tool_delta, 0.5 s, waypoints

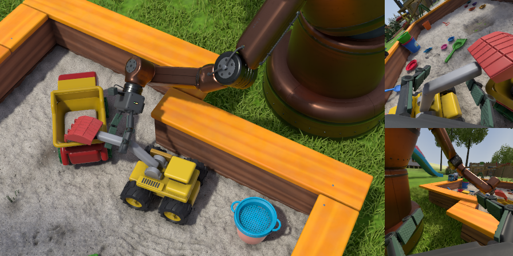R 141 1267 1536, 10 7 -99, -94 -33 -12, 138. L -225 1397 925, -27 51 -81, -55 61 57, 100. Camera 1667, 2 81 58, 100 -2 0

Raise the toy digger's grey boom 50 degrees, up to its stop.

R500500500500500500500 L496504510497502477496
